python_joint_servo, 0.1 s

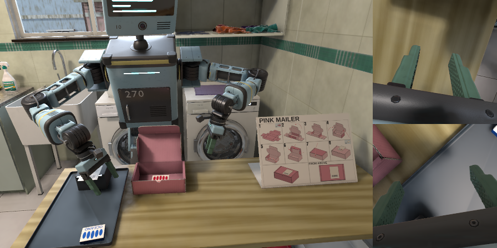R joints 92 36 -86 87 86 -61 -13, 555 -121 880, 12 39 -91, 88 -46 -8, 89. L joints 87 74 -81 124 84 -68 -42, 393 293 912, 8 -26 -96, -100 0 -9, 40. Torso joints 460. Base. Camera 1302 138 1440, -91 6 -40, 7 100 -2
right.servo_j([1.611, 0.627, -1.503, 1.526, 1.497, -1.059, -0.219])
right.gripper.move(0.089)
left.servo_j([1.514, 1.285, -1.405, 2.158, 1.466, -1.194, -0.730])
left.gripper.move(0.040)
torso.move(0.460)
base.move(0.000, 0.000, 0.000)

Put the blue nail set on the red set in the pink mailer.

right.servo_j([1.628, 0.583, -1.538, 1.444, 1.387, -1.007, 0.066])
